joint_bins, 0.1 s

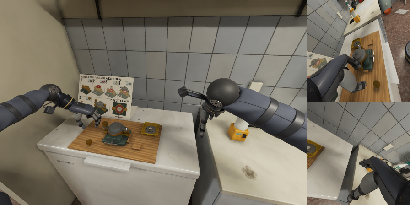R joints 91 17 -74 98 -124 98 -106, 560 5 222, 0 0 -100, 100 0 0, 96, tips 15 -12 123, 21 106 124, 4 106 125, -13 107 122, -28 104 102. L joints 115 93 -112 86 119 -72 -60, 435 526 132, 0 1 -100, -66 75 0, 43, tips 16 -17 124, 24 -76 126, 6 -76 125, -10 -41 64, -22 -39 59. Torso joints 670. Base. Camera 132 37 555, 78 34 -52, 40 -92 0

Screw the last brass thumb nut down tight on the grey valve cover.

128 128 128 128 128 128 128 255 128 128 128 128 128 128 128 128 128 128 128 128 128 128 128 127 142 128 147 101 144 173 113 128 128 128 128 128 128 128 128 128 128 129 129 128 128 128 128 128 128 128
